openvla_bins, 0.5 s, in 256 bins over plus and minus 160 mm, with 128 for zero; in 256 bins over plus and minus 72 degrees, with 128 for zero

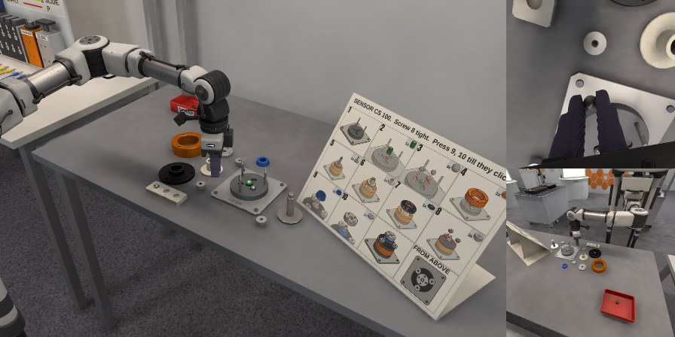R -94 4 1093, -1 82 57, 6 -57 82, 12. Base. Camera 693, 0 -82 -57

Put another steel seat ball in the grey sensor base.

169 145 145 128 127 127 20 128 128 128
